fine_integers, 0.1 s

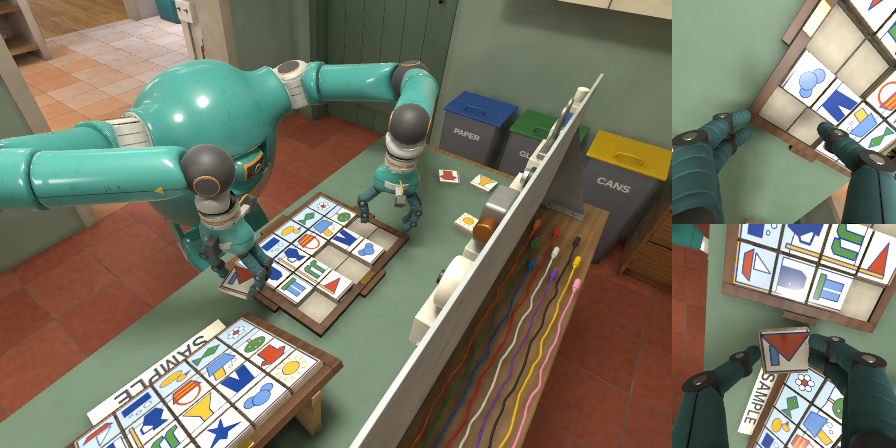R 472 -221 110, -1 5 -100, 90 44 1, 51, tips 0 -34 146, 12 34 147, -12 34 147. L 540 108 87, -8 -1 -100, -75 -66 7, 73, tips 0 46 146, 12 -44 147, -12 -44 147. Base. Camera 907 -423 657, -51 52 -68, 70 71 2
47196,-22104,11018,-16471,-26296,-521,5066,0,-3383,14552,1151,3391,14665,-1151,3394,14684,53974,10771,8656,28242,-12686,-972,7344,0,4619,14579,1151,-4436,14672,-1152,-4433,14677,0,0,0

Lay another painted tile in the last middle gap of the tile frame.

50227,-18442,10290,-10176,-29337,-839,3601,0,-2613,14408,1152,2693,14566,-1151,2694,14584,54807,17409,8626,29300,-10411,-882,7401,0,4644,14578,1152,-4474,14673,-1152,-4471,14678,1,-18,3
